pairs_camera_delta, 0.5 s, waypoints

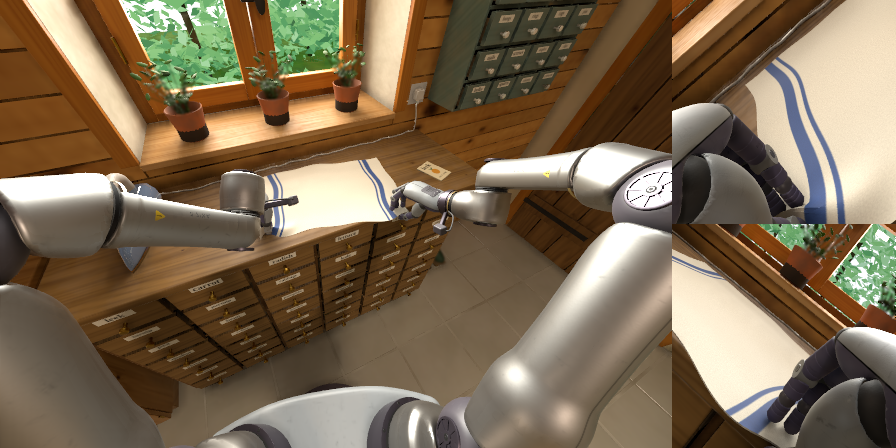R 189 -39 721, -26 38 89, -57 -80 18, 20, tips 17 33 137, 24 70 138, 5 70 139, -13 60 134. L -191 7 667, 0 67 74, 35 69 -63, 8, tips 17 -38 137, 23 -61 139, 6 -63 138, -12 -55 134. Camera 1443, 0 -68 -74

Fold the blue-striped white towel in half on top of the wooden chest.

R: position x=-3 y=-4 z=-2 rotation rx=-0.6 ry=-0.1 rz=-0.6 grip=-14 thumb thumb_x=-1 thumb_y=+9 thumb_z=+0 index index_x=+0 index_y=+0 index_z=+0 middle middle_x=+0 middle_y=-11 middle_z=-1 ring ring_x=+1 ring_y=-6 ring_z=-1 | L: position x=+0 y=+1 z=-1 rotation rx=-0.3 ry=+0.0 rz=+0.1 grip=-8 thumb thumb_x=+0 thumb_y=-5 thumb_z=-1 index index_x=-1 index_y=+4 index_z=-1 middle middle_x=+0 middle_y=+10 middle_z=+0 ring ring_x=+0 ring_y=+2 ring_z=+0
